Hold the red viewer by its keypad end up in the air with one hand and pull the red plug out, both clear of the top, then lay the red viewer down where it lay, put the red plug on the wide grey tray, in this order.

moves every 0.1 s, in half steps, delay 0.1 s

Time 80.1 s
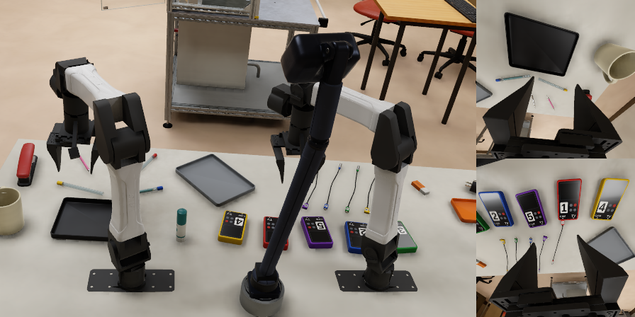C534 R561702527499600500401499490075 L424703519499600500401499490075

hold
R494506499504502499500 L512502512502502498500
R484518499508504499500 L530508529505502493500
R469534495516510497500 L553512549508504488500
R454550492526516497500 L575514566509506482500
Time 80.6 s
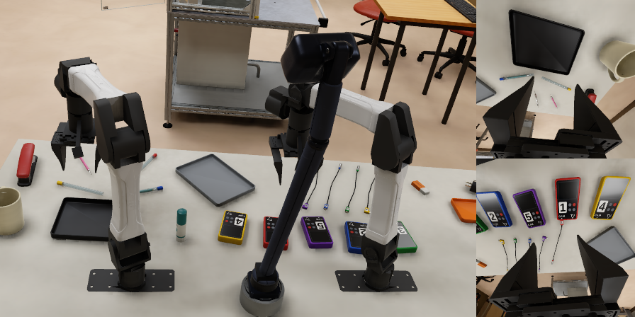C534 R559704527500600503400500491075 L427703522502600502400502491075

R447564489530518499500 L594516571510508478500
R447574489529516503500 L604514569510508476500
R459578489523512504500 L613512563508508476500
R477572494 L617510552504508477500
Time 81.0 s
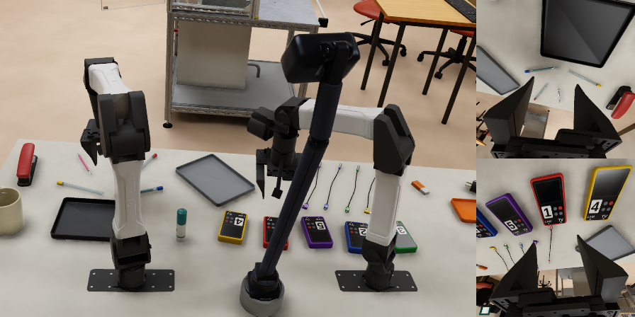C534 R550717525501598520400501502075 L445706535516598508401516497075

R491558497506504501500 L619508544502508475500
R498542498 L622506535499510474500
R502526500 L625506527497510474500
L625502518495510474500
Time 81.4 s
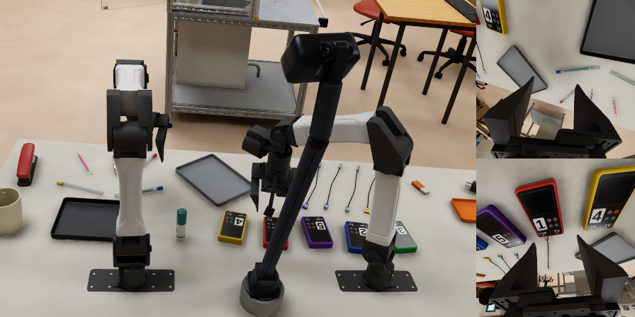C534 R548726524501597524400500504075 L467707542532595506405532504075

L626500512493508475500
L629500504492510475500
L625498496490510477500
L616496488490510479500
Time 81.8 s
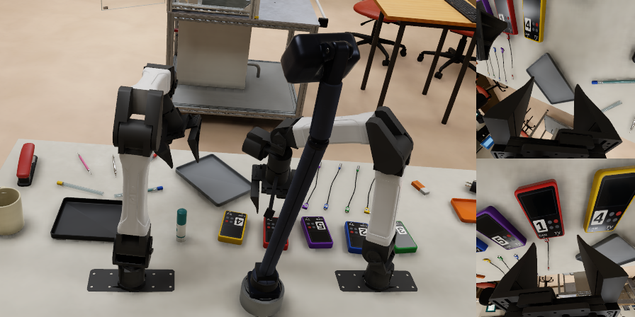C534 R548727524501597524400500504075 L491708544547588499412547508075

L599496486491508481500
L575496487491506485500
R498502502 L547498492494504491500
hold
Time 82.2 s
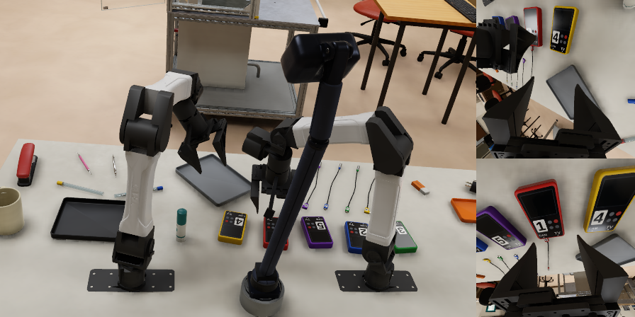C534 R548727524501597524400500504075 L507707541555583491418556510075

hold
hold
R507508503498502502500
R513518504496502503500
R517534503493500505500
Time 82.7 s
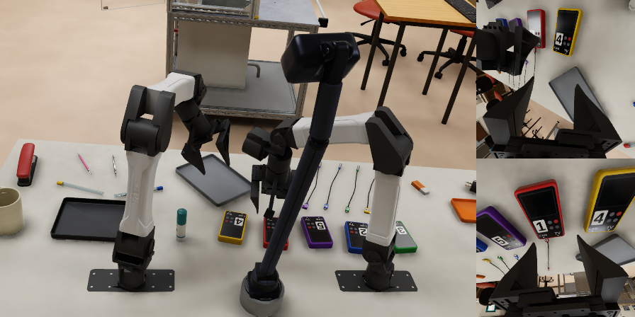C534 R549728524501597523400500504075 L509707540556582490418557510075

R515546503493498505500
R510548500
R504544501
R500534500
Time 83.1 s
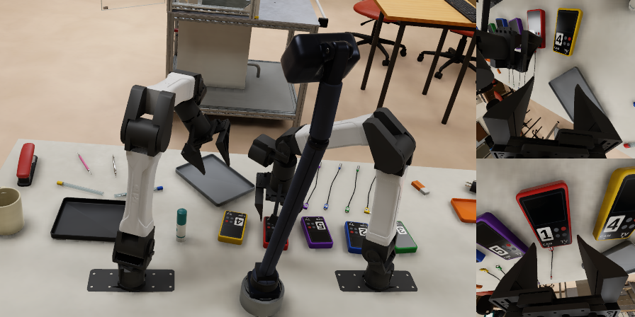C534 R552735524499598520400498504075 L509707540556582490418557510075

R500524498
hold
R500506500
hold
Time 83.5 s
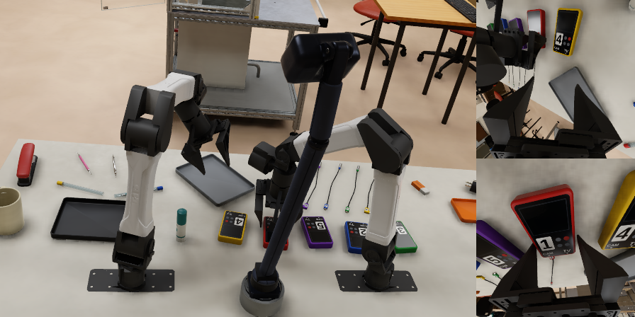C534 R552740524499598520400498504075 L509707540556582490418557510075

R500502498498500500460
R498502498500500500460
R500502500500500500460
R500502502500500502490
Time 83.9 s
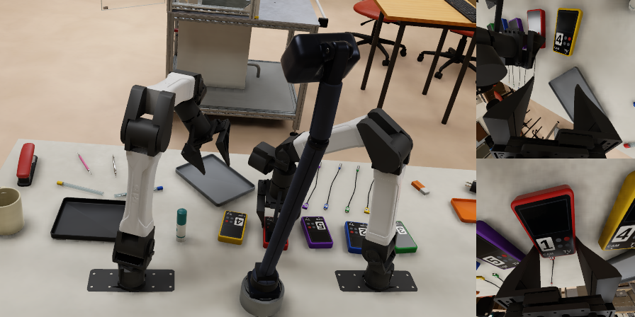C534 R552740524499598520400498504065 L509707540556582490418557510075

R498502500500500500490
R498502500500500500490
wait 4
R500484500 L511498504499500496460
R500462500500500502500 L519498507499500494460
R498436500504498511500 L530496509501500492460
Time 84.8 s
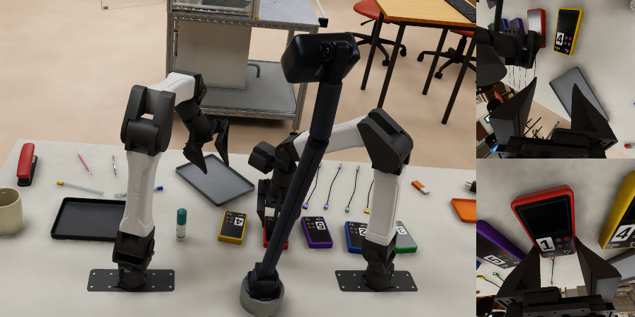C534 R552739524499598519400498504064 L510707541557582490419558510055

R496422501506498521500 L540494509502502487481
R498426498509496529500 L554490509501504484500
R498440498510496535500 L567486509500506480500
R498454498511496539500 L580484506499508474500
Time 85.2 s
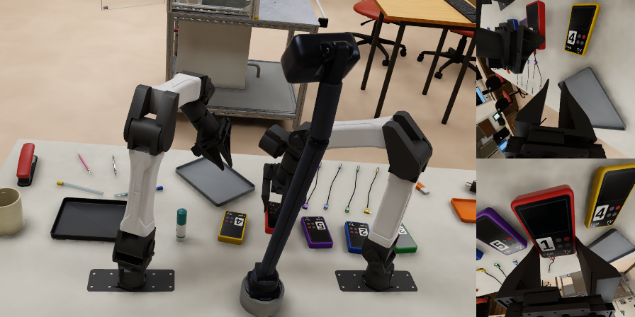C534 R552726524485596524401484503064 L517705542563577489424564512025

R496460501513496540500 L592482502499508472500
R496462501513496540500 L599484497497510472500
R494462501513496540500 L600488492497510474500
R494466501513496536500 L587502489497508480500
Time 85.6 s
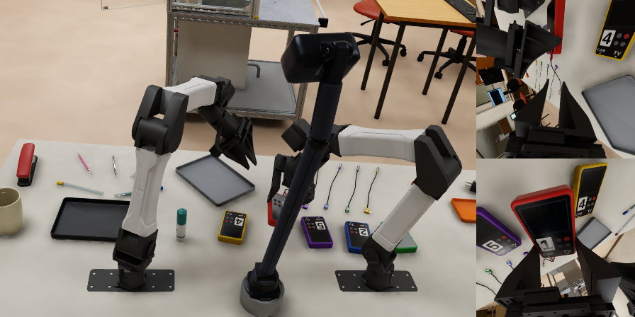C534 R552719524462587530408460499064 L534702541574565484437576516025

R494468501512496534500 L571516489498506488500
R494474501509496527500 L549522489
R492480503508496521500 L531518492
R492486503 L515510495
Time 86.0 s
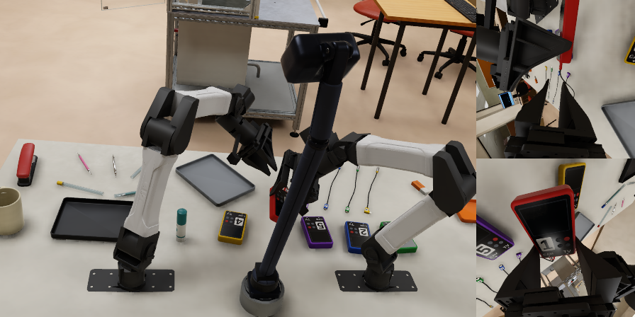C534 R552714524447577534417445495064 L546705539578560481443580517025

hold
L502504502
hold
hold
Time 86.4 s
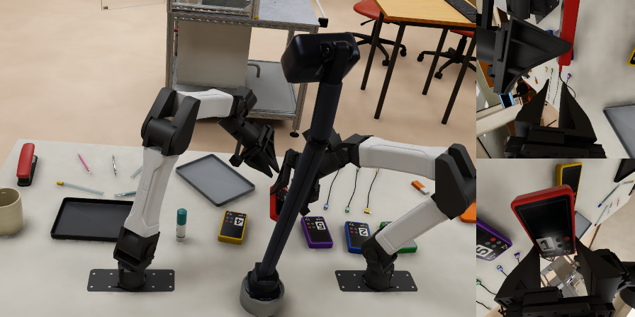C534 R552714524445576535418443494064 L547706539578559480443580517025

L506512499496496499500
L511522496490496500500
L521534490486494499500
L530540485484494499500
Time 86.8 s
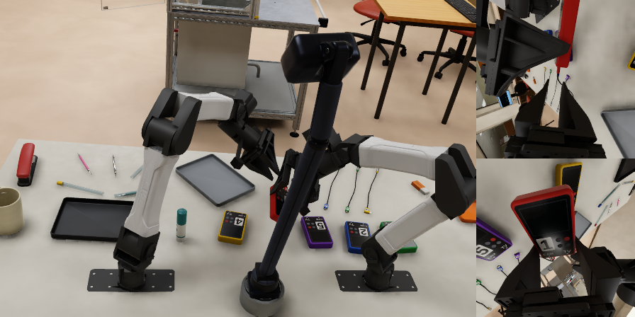C534 R552714524445576535418443494064 L549708538578559480443581513025

L534538484
L534530486494498499500
L527520491
L517516495
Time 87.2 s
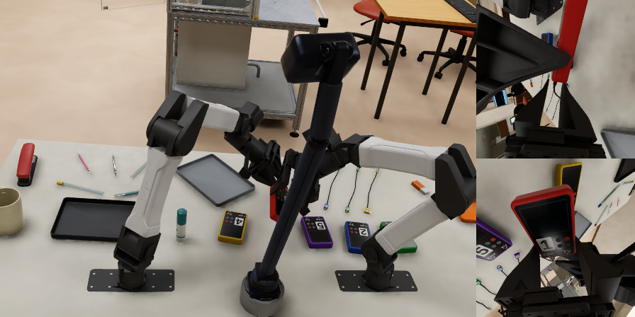C534 R552714524445576535418443494064 L554714535579557478443582507025

L509510496
hold
hold
L502504502500500500476
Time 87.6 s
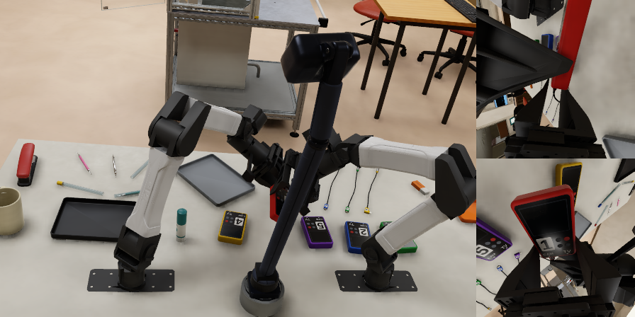C534 R552714524445576535418443494064 L556715535579556478443582507025

hold
hold
L500502502500498502500
hold
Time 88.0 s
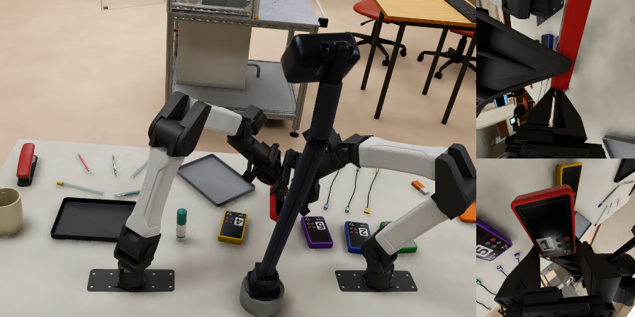C534 R552714524445576535418443494064 L556716535579556477444582506006

hold
R495498493496496503500 L500502512504498499500
R498502480492494501500 L502500522508496499500
R501508469486492500500 L503498528512494498500
R503512459482490499500 L504496536516492497500
R507516448477488498500 L504494544520492497500
R509520437471486497500 L504492554524490496500
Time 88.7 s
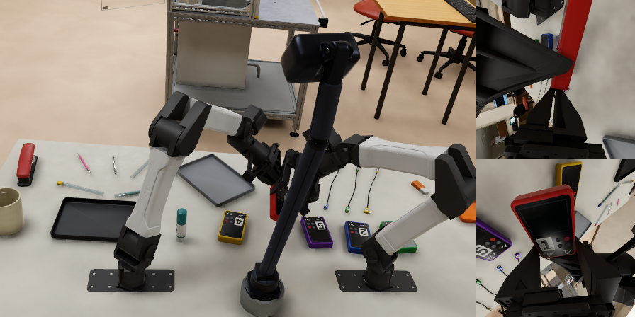C534 R552714524445576534418443494064 L556715536580556479444582506006

R513524427466484494500 L505490562526488495500
R517526422462484493500 L505490562528488495500
R510512456 L504492534
hold
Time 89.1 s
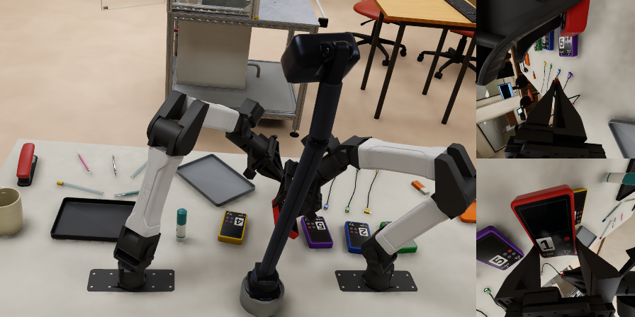C534 R554718514446582519416445496064 L556714544582557489445582512006

hold
hold
hold
R494502501497500494500 L493504519509498506500
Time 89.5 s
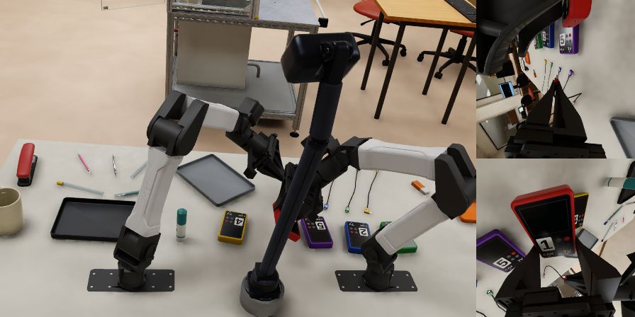C534 R554718513446582518416446496064 L556714544582557490445582513006

R493508507496502487500 L484510533515498514500
R493512518498504478500 L467520544518500523500
R492518524501506469500 L452526551520500531500
R491522528500508464500 L442526551521502537500
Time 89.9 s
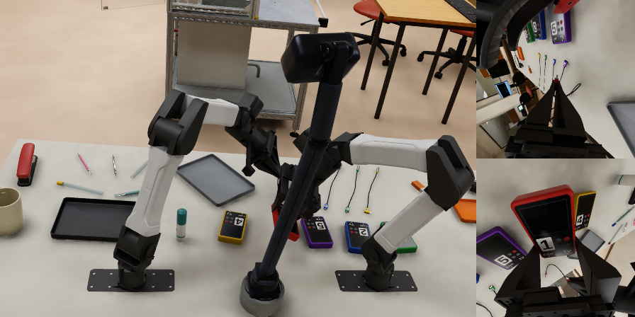C534 R554720515455588517411455497064 L552716551576565496437575520006

R491524528499508462500 L435524548521506539500
R493526528499506462500 L430520543517508540500
R493530528501506461500 L425516538515510540500
R492542526502506465500 L422512532513512540500
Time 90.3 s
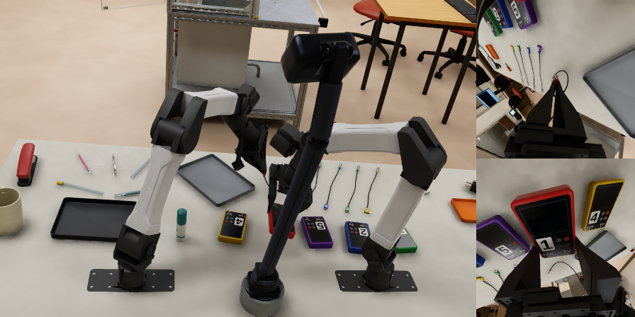C534 R553725521480596519402480501064 L541720560558581504422554531006

R494552521501506469500 L422510528511514539500
R497558515498504480500 L423510522507516537500
R497556507 L426512517504516536500
R498544502500502498500 L431512512502516534500
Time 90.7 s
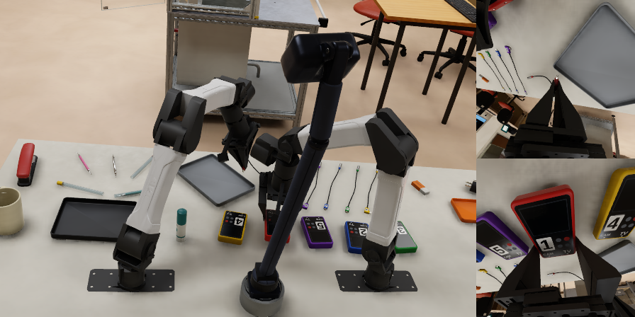C534 R552735524498598519400497503064 L526722565537593506414531541006

R498532500500502500510 L437514509500516533500
R498518500 L444516506497516529500
L452520504497514527500
L460528503496512523500
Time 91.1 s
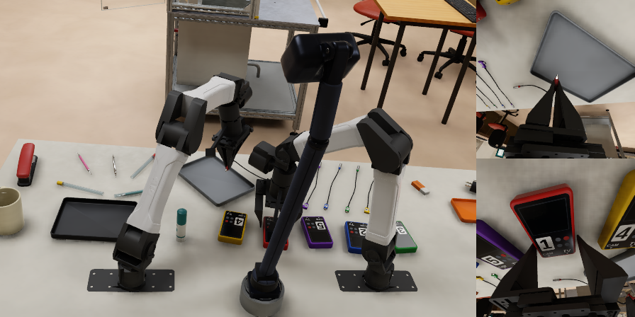C534 R552740524498598519400497504074 L515724567518598503414514550006

L468538504496510521500
L480546502493508519500
R500500500 L488550500493506518500
R500484500 L494548499495504515500
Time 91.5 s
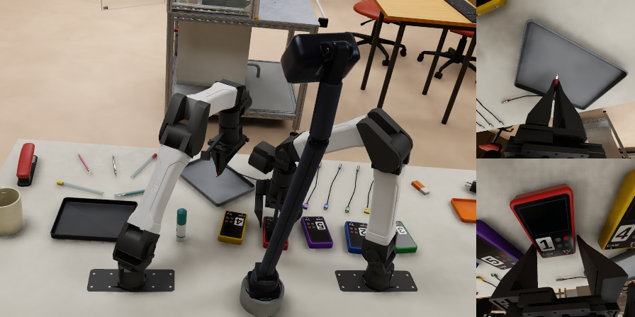C534 R552740524498598519400497504074 L510731567505600499416504554006

R500462500 L498542498496504513500
R498434500 L498538498495504509500
R498416500 L498532498495502507500
R500422500 L500524498497502507500
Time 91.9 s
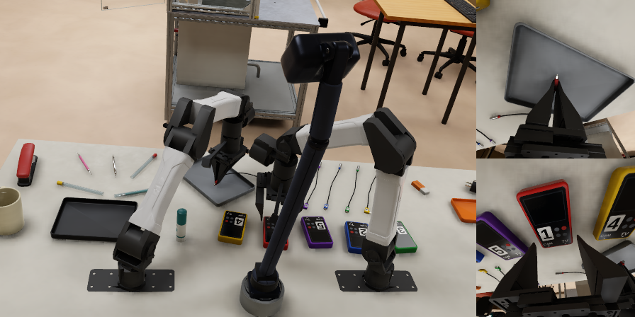C534 R551732525498598519400497504074 L510739567497600496417500556006

R502438498 L500516500
R502464498 L500514500
hold
hold
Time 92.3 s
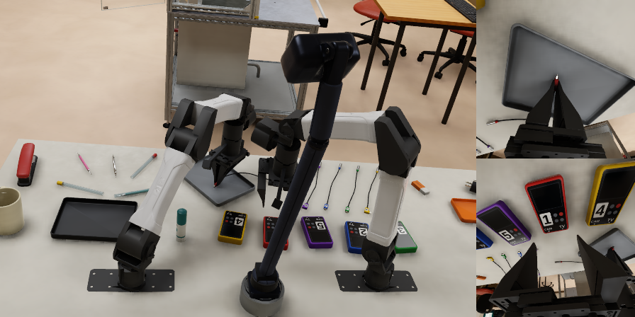C534 R552722525498598519400497504074 L510740567495600496418498557006

hold
L500512500498500502535
hold
L500512500500500500500
hold
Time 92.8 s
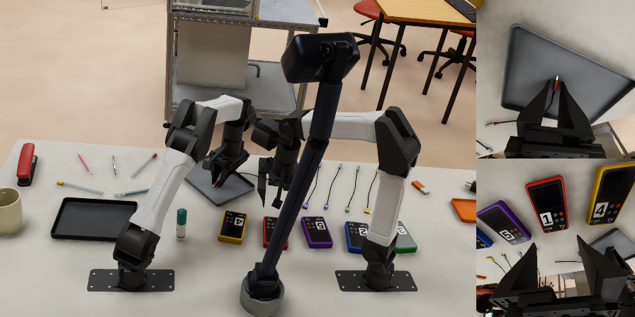C534 R552722525498598519400497504074 L509740567493600496418497557032

hold
hold
L509496494
L509476494501500494500
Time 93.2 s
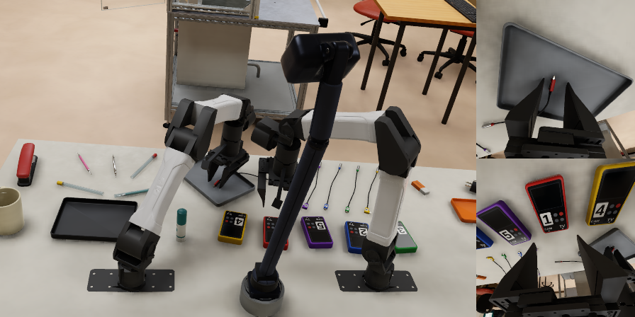C534 R552722525498598519400497504074 L508740567493600497418496557041

L508448499509500492500
L504416501515498491500
L504406499515498491500
L504416497513500492500
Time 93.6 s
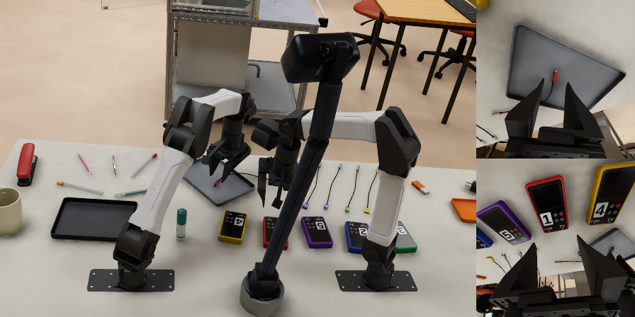C534 R552722525498598519400497504074 L509732568497600502418496557041

L502442498
L500468498504500497500
hold
L502494498
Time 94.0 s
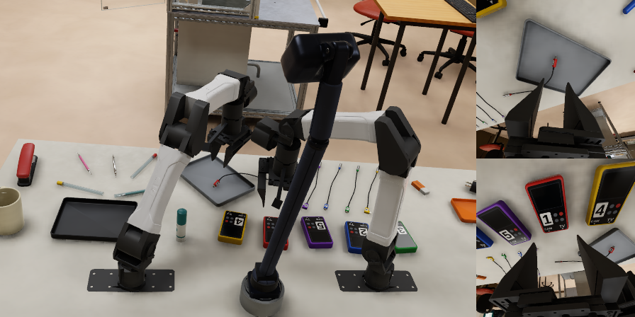C534 R551722525498598519400497504074 L509721568500600508417496556041

hold
hold
hold
hold
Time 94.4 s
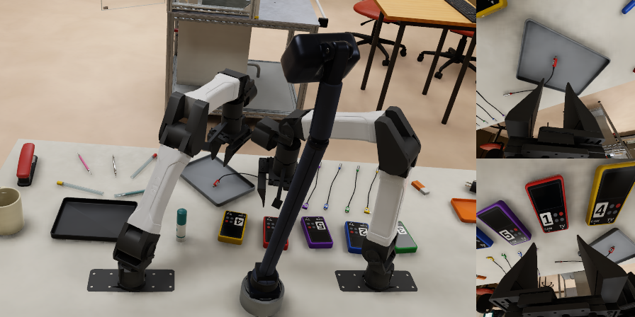C534 R551722525498598519400497504074 L510720568500600508417496556041

hold
hold
hold
hold
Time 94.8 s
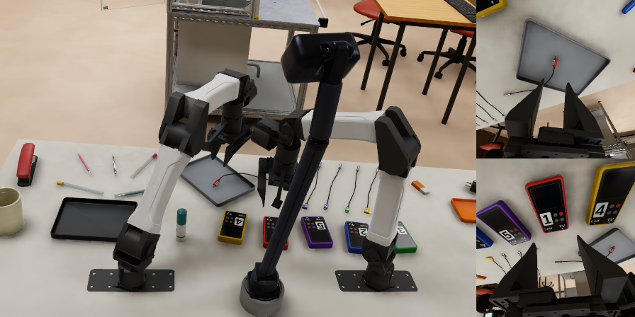C534 R551722525498598519400497504074 L510720568500600508417496556041

hold
hold
hold
hold
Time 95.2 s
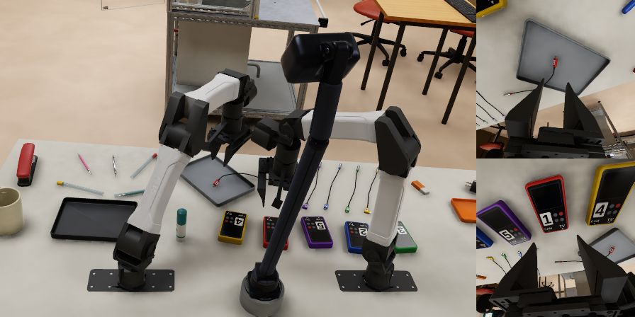C534 R551722525498598519400497504074 L510720568500600508417496556041

hold
hold
hold
hold
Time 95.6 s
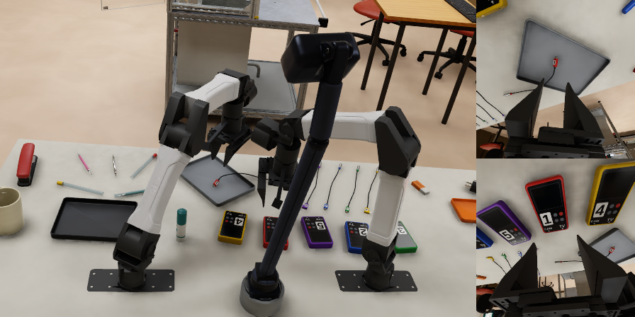C534 R551722525498598519400497504074 L510720568500600508417496556041

hold
hold
hold
hold
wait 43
done
